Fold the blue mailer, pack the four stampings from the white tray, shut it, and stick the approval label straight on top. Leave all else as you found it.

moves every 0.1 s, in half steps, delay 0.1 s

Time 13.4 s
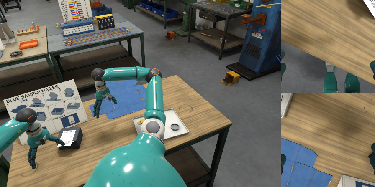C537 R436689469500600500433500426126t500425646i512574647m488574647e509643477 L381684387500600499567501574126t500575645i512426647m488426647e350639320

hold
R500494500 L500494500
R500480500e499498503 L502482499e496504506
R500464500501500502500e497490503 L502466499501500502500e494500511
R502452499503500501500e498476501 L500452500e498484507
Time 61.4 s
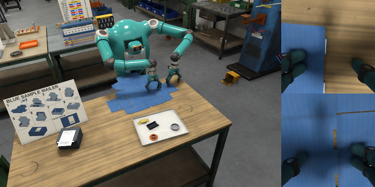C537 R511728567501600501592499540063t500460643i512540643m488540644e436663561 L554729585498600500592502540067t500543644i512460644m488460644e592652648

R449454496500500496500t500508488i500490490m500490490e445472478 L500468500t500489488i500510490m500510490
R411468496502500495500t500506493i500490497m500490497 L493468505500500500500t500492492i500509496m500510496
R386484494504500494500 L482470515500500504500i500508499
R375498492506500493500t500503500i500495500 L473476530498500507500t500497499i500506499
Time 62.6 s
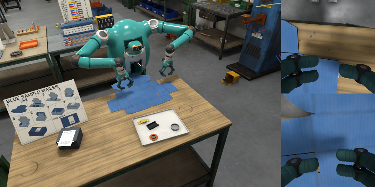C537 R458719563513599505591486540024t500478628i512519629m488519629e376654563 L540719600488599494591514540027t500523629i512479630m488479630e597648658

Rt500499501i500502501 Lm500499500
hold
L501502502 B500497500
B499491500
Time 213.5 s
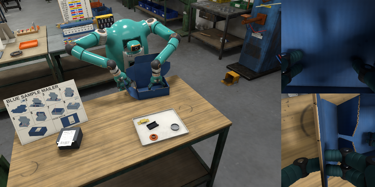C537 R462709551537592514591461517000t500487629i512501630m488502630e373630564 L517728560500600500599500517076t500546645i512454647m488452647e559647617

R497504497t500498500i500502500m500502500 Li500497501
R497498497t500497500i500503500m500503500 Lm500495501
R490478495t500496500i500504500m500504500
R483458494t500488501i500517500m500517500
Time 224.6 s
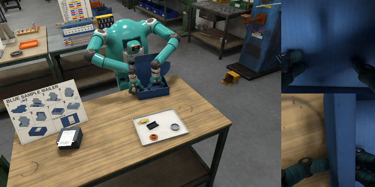C537 R478731557509599508598490518005t500493626i512515629m488516629e404643556 L516728559500600500599500517074t500546645i512454646m488456646e558647616

R504504499502500495500t500504498i500496499m500496499 Lm500502501
R504502499503500486500t500503499i500498500m500498500e475500501
R502498499505500474500t500502500m500499500
R502494499507500467500t500502500i500499500 Lm500501501
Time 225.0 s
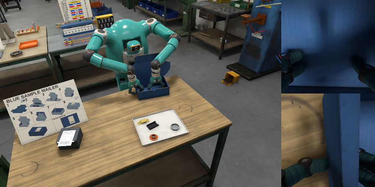C537 R478730557516598510597483518007t500492627i512516630m488516630e402642556 L516728559500600500599500517074t500546645i512455646m488456646e558647616

R504490499506500466500t500503499i500497499m500498499
R502490499507500467500
R501490497504500473500
R503494497502500484500i500497498m500498499 Lm500500501
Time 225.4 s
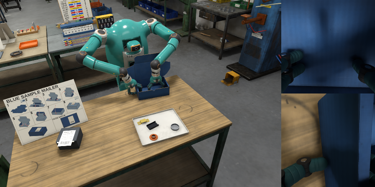C537 R479729557541590515589457516010t500490629i512517631m488517631e387646559 L516728559500600500599500517074t500546645i512454646m488456646e559647616

Rt500505497 Li500501501
Rt500505497
Ri500497498m500498499
L507520506t500495495i500507494m500507492
L506504504t500490490i500512487m500512485
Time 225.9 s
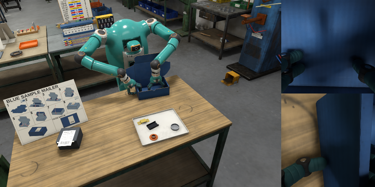C537 R479728557543589515588455516010t500490630i512517631m488517631e386647559 L516728559500600500599500517074t500546645i512454646m488456646e558647616

L503478503t500487485i500514485m500512485
R498500501 L496438500500500496500t500489488i500512489m500510490
L480422493501500502500t500492493i500510495m500510497e492454497
L446432478501498513500i500509498m500508499e475468486
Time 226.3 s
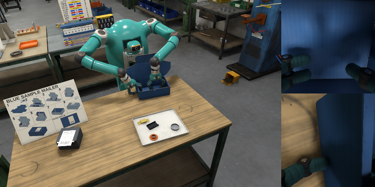C537 R479727556543589515588455516010t500491629i512518632m488518631e386646559 L516720559503600501598497517045t500532631i512470631m488470631e559643616

L415446464497498520500i500505500e459488477
L401462459497500525500t500496500i500504500e449504474
L397466454496500527500t500501502i500501500e443508475
L395474455496500527500t500498499i500504499m500503499e437512475
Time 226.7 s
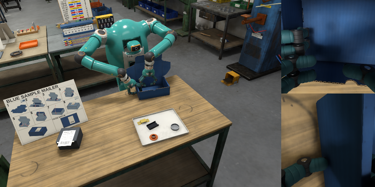C537 R479728556543589515588455516010t500491629i512518632m488518631e386646559 L497708551487599499597513518034t500528630i512477631m488477631e551639612

L401484459496500523500t500499500i500501500m500501500
L416504466496500517500t500495498i500502499m500503499
L438524477497500510500t500498500i500499500m500499500
L460536492t500497500i500497501
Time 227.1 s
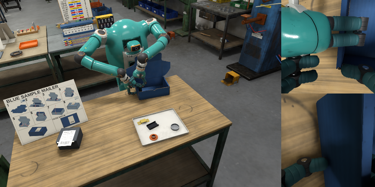C537 R479728557544589515588454516010t500491629i512518632m488518631e385647559 L477706542472596496594528518029t500525629i512481630m488479630e536642607

L482532498i500496501
L494520502t500499500i500497501
L499510503
hold
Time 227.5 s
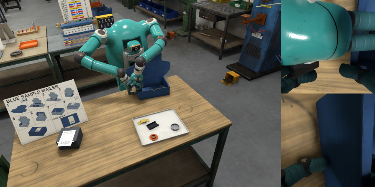C537 R479728557544589514587454515010t500491629i512518632m488518631e385647559 L473710541471596496594529518029t500524630i512477631m488477630e531645606

hold
L503512503499500498500
L508518503499498498500
L510524503i500501500
L508526503
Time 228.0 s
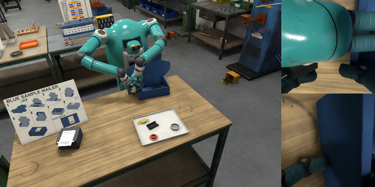C537 R479728557544589514588454516010t500491629i512518632m488518632e386647559 L473711541471596496594529519029t500523629i512476631m488477630e531646606

L508530503
L507532502t500503503i500502500
L505530502t500505505
Lt500507506
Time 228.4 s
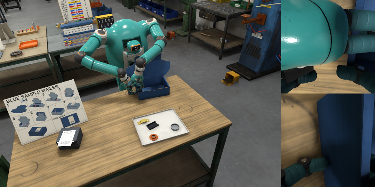C537 R479728557543589514588455516010t500491628i512518632m488518632e386647559 L474712542472596496594528520025t500519625i512477631m488477630e531647606

Lt500508507
Lt500509508
Lt500510508
L503530501t500511509
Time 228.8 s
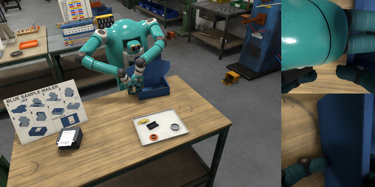C537 R479728557543589514588455516010t500491628i512518632m488518632e386647559 L474713542473596496594528520024t500519626i512478631m488477630e531647606

L503534503t500512509
L503538503500502504500t500513509
L503540503t500514509
L503542503t500515509
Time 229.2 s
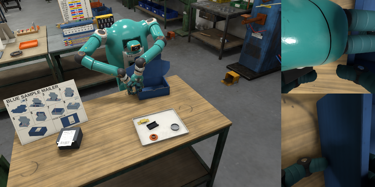C537 R479728557543589514588455516010t500491628i512518632m488518632e386647559 L474712541473596495594527520025t500519627i512478631m488477630e530647606

Lt500516510
Lt500517510
Lt500518510
Lt500519510
Li500500499
Rt500502499i500497498m500498499 Lt500519510
Rt500501500i500499500m500499500 Lt500519510
Rt500499500i500501500m500501500 Lt500520510
Rt500498500i500502500m500502500
